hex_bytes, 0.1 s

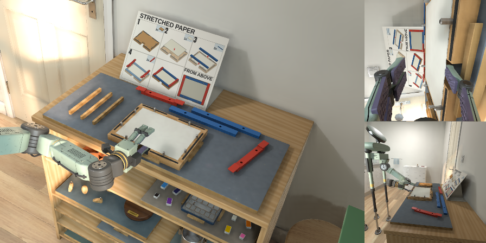R -51 905 1013, 46 17 87, -8 99 -15, 66. Base. Camera 981, 5 63 78, 100 -8 0

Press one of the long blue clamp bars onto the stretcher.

7FB75F79D7DD7FC80B740800800800
